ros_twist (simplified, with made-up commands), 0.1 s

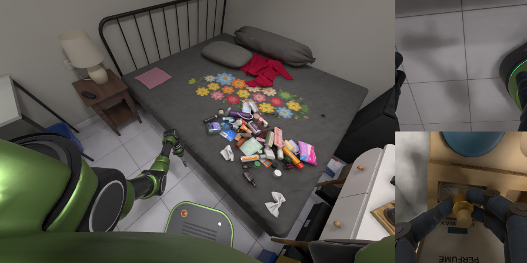R 227 -935 315, 12 -3 -99, 69 72 6, 14, tips 0 -16 144, 12 14 146, -12 15 146. L 483 247 -7, 5 0 -100, -69 -73 -3, 126, tips 0 75 145, 12 -74 147, -12 -74 147. Base. Camera 102 15 947, 55 14 -82, 25 -97 0

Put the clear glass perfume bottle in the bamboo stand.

right_twist: {linear: {x: 0.005, y: 0.001, z: 0.018}, angular: {x: 0.00, y: 0.00, z: 0.00}}
right_gripper: {position: 0.000}
right_thumb: {thumb_x: 0.000, thumb_y: -0.070, thumb_z: 0.030}
right_index: {index_x: 0.000, index_y: 0.060, index_z: 0.030}
right_middle: {middle_x: 0.000, middle_y: 0.070, middle_z: 0.030}
left_twist: {linear: {x: 0.000, y: 0.000, z: 0.000}, angular: {x: 0.00, y: 0.00, z: 0.00}}
left_gripper: {position: 0.126}
left_thumb: {thumb_x: 0.000, thumb_y: 0.000, thumb_z: 0.000}
left_index: {index_x: 0.000, index_y: 0.000, index_z: 0.000}
left_middle: {middle_x: 0.000, middle_y: 0.000, middle_z: 0.000}
cmd_vel: {linear: {x: 0.000, y: 0.000}, angular: {z: 0.00}}
